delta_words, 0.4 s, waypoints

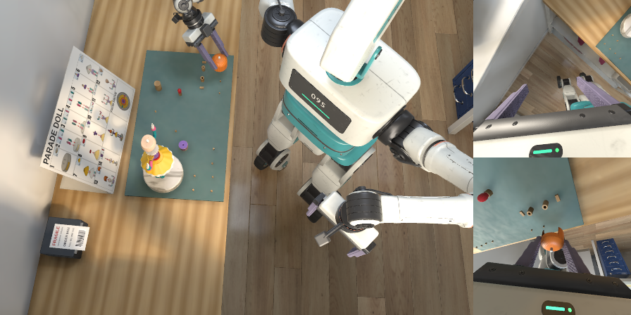R -38 1340 863, 46 82 -34, 59 0 80, 57. L 258 1033 172, 0 100 0, -69 0 73, 128. Base. Camera 1436, 2 94 33, 100 -2 0

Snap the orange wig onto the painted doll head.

R left 49 up 81 near 106 tipnear 1 ccw 1 close 10 L right 0 B500500500
